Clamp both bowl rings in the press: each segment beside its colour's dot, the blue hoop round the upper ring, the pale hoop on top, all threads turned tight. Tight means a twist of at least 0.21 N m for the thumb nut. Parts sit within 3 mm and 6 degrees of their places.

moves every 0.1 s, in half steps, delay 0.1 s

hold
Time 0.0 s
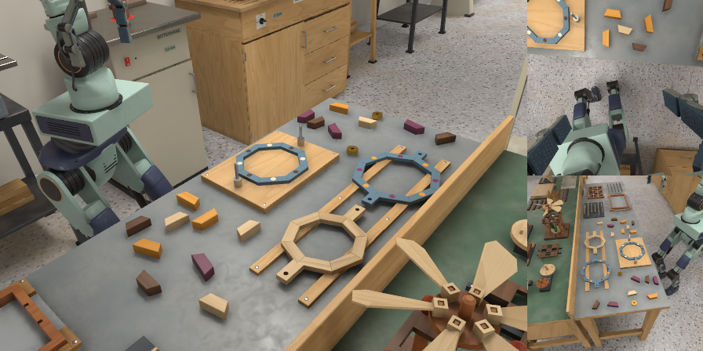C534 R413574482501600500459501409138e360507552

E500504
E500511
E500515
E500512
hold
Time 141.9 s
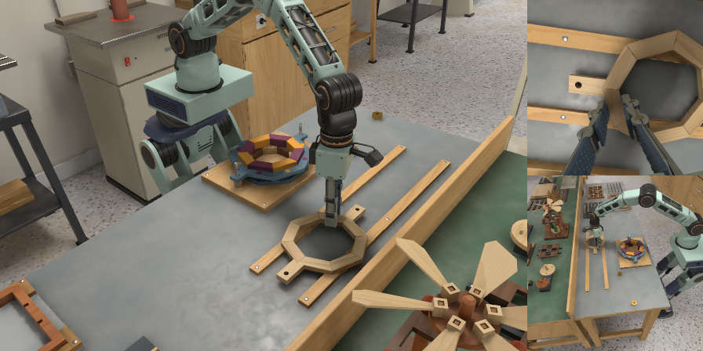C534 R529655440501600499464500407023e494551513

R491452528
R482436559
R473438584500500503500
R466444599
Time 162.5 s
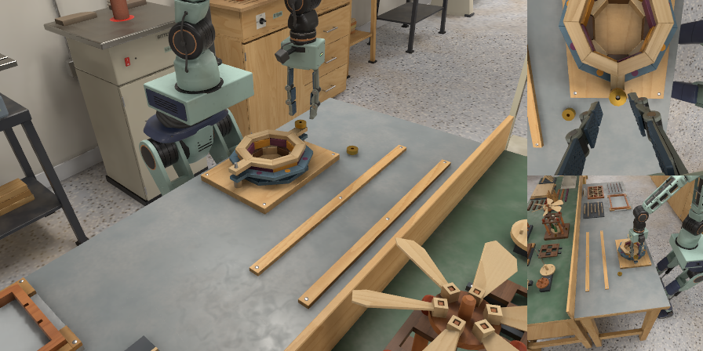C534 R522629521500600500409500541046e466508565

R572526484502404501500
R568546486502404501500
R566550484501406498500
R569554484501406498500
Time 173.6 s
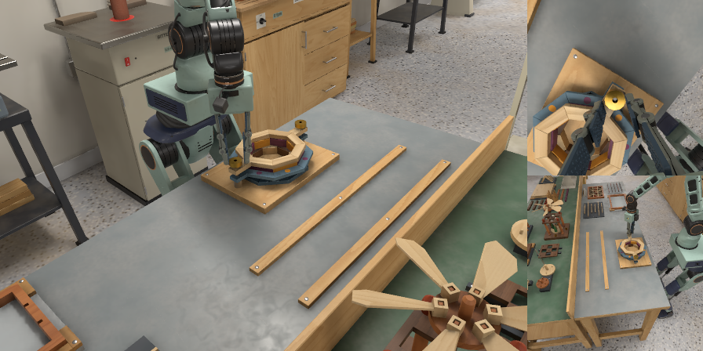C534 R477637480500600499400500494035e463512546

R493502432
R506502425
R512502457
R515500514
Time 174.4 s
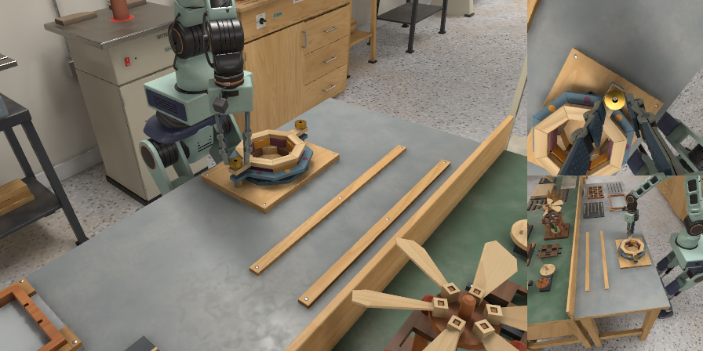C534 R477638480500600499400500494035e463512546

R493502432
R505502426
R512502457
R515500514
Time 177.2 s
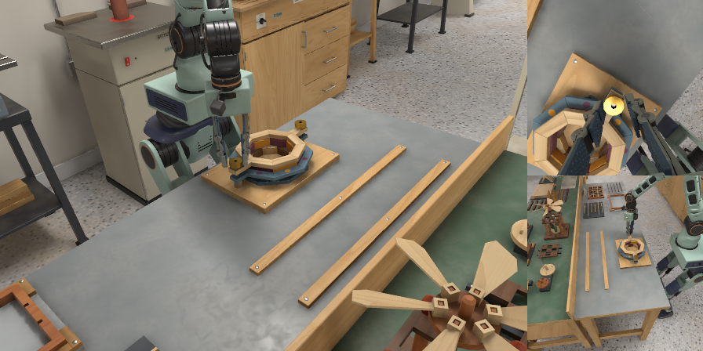C534 R476637473500600500400500494035e465514542

R512500544
R501498576
R492498564
R487498520
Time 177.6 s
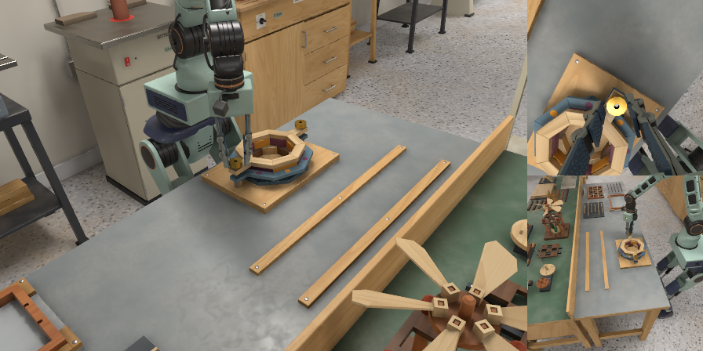C534 R477638478500600500400499494035e464512545

R488502459
R498502422
R508502439
R513502482
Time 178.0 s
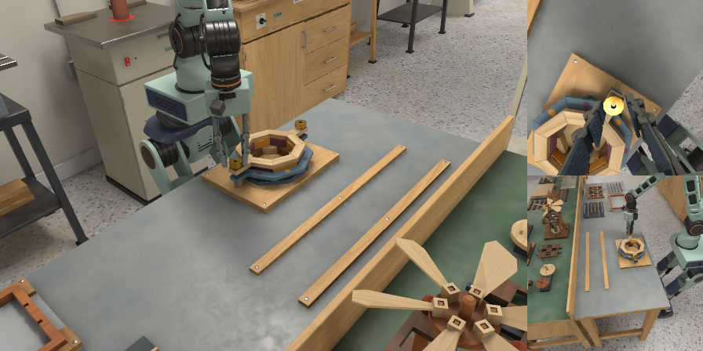C534 R476638474500600500400500493035e465514541

R511500543
R501498576
R492498564
R486498519
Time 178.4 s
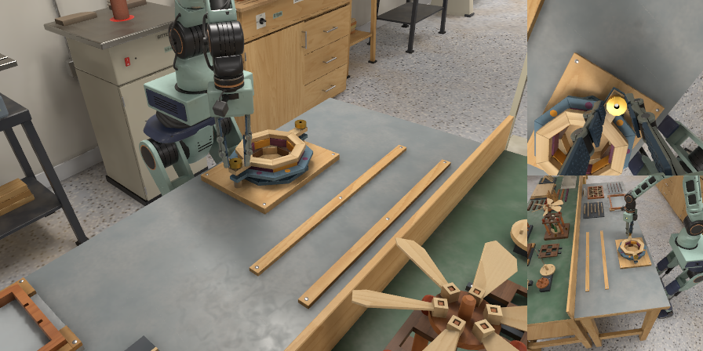C534 R477638478500600500400500494035e464512545

R488502459
R500502423
R509502437
R513502482
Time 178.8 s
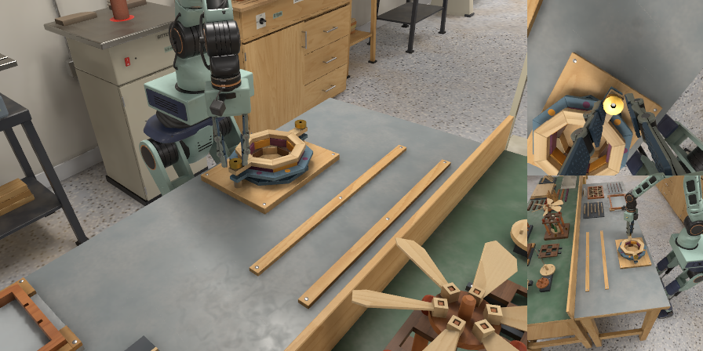C534 R476638474500600500400500493035e465514541

R511500543
R501498576
R492498564
R486498519
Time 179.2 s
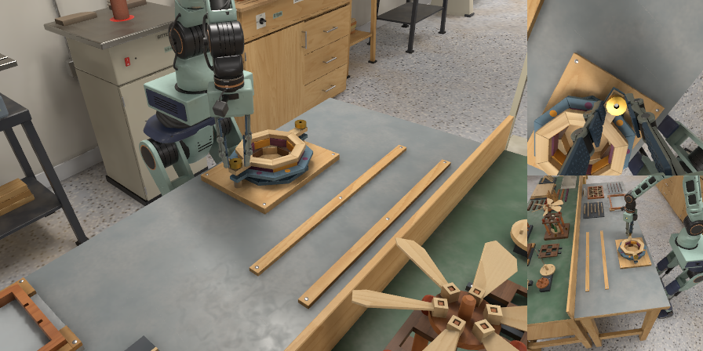C534 R477638478500600500400500494035e464512545

R488502456
R498502422
R508502436
R516502482
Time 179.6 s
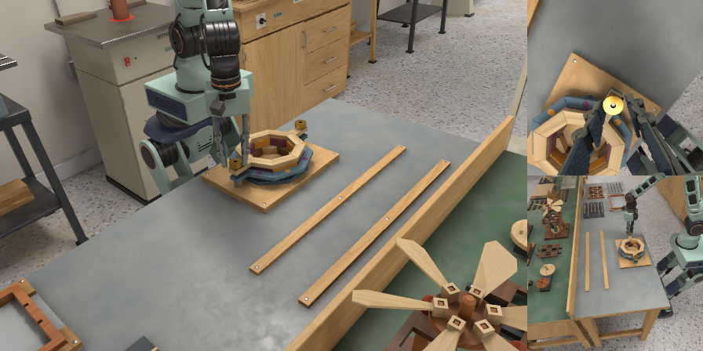C534 R476638474500600500400500493035e465514541

R513500542
R502498574
R497500548
R496500495
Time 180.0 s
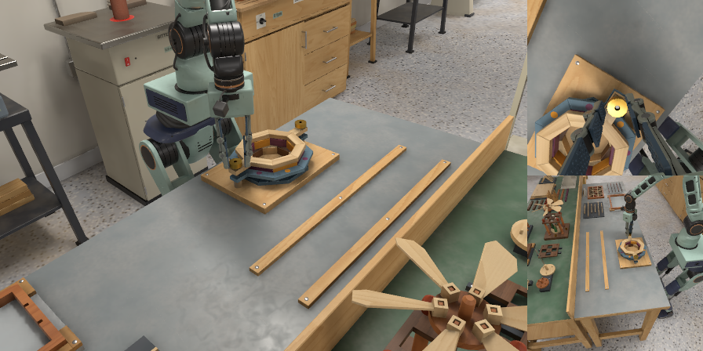C534 R477638477500600499400500494035e464513545

R494502471
hold
R500498500
hold
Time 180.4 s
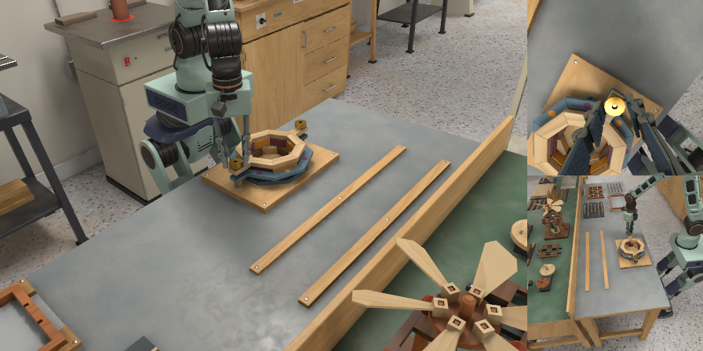C534 R476638476500600500400500494035e464513543

hold
R502500501
R502500501500500500490
hold
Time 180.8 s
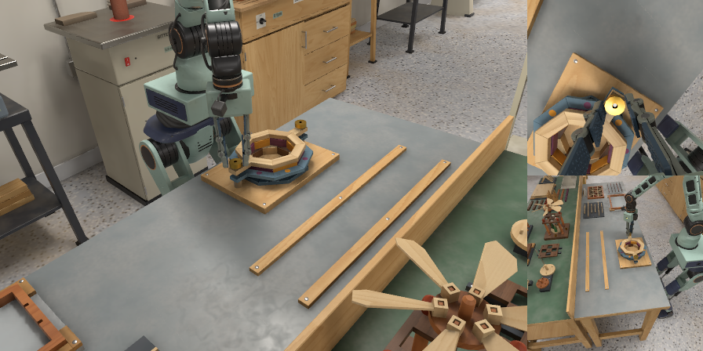C534 R476638476500600500400500494035e464513543

hold
hold
R501500498500508500500
R500500500500546500492
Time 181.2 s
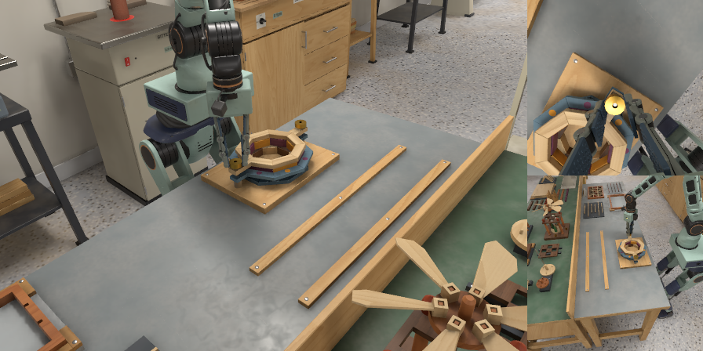C534 R476638476500600500400500494030e464513543

R500500500499580502500
R502500501499562502504
R502500501500524500500
hold
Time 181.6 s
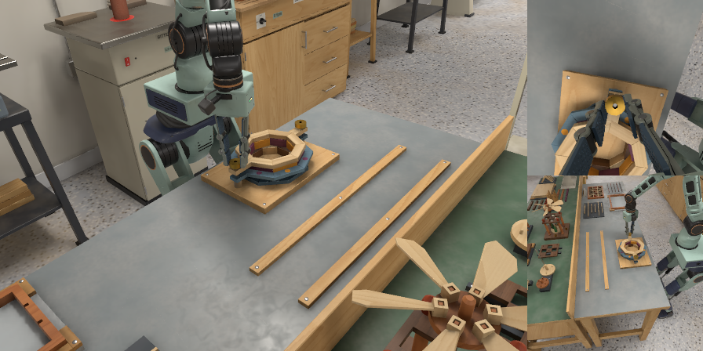C534 R476638476499600500405500533029e466513544

hold
hold
hold
R502500501500534500500
R500500500500562500500e518502506
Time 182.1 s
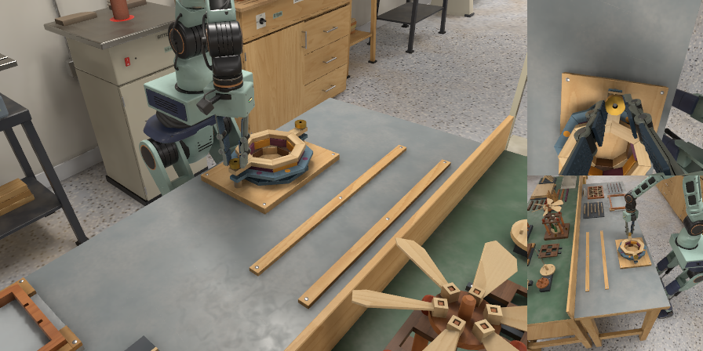C534 R476638476500600500407500537029e467514544

R500500500500548500500
R500500500
hold
hold
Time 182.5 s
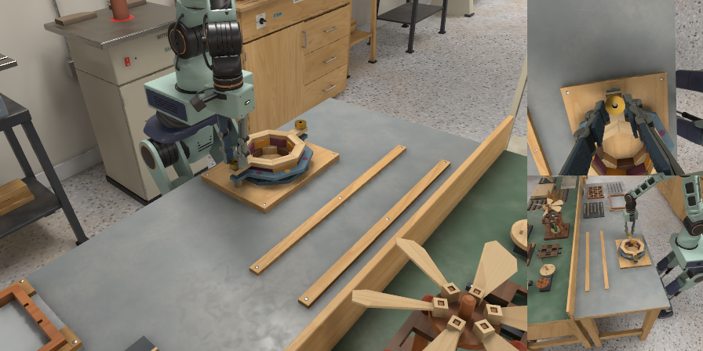C534 R477638476500600500420500560030e469514544

R500500500500502500511
hold
hold
hold
R502486501
